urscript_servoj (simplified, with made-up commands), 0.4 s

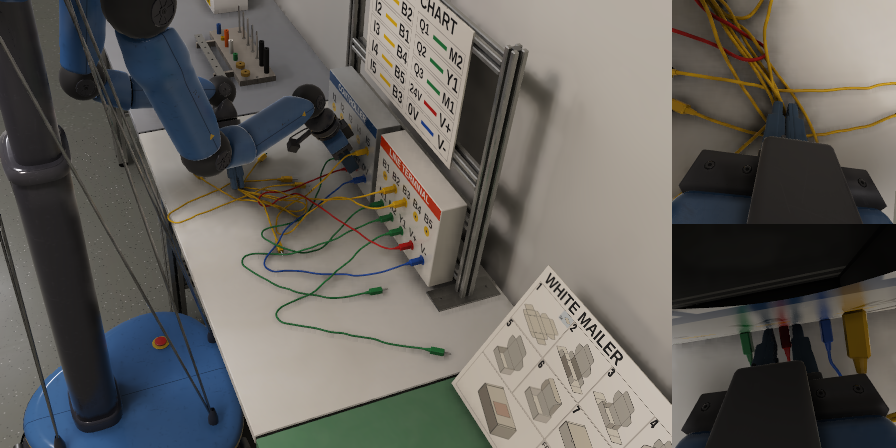R joints -31 13 77 -16 -65 34, 566 8 80, 50 0 -87, 0 -100 0, 22. L joints 1 -18 97 37 -83 -98, 309 87 24, -2 -59 -81, -100 3 0, 5. Torso joints 789. Base. Camera -97 -1372 1182, 32 69 -65, 92 -38 5
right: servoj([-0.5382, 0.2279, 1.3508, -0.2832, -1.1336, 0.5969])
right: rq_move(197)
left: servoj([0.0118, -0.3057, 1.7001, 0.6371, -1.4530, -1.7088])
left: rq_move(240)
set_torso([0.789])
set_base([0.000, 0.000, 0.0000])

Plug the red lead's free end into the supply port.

right: servoj([-0.5454, 0.2165, 1.3823, -0.2866, -1.1544, 0.5993])
right: rq_move(185)
left: servoj([0.0125, -0.3067, 1.7012, 0.6358, -1.4545, -1.7092])
left: rq_move(254)
set_base([0.000, 0.000, 0.0001])
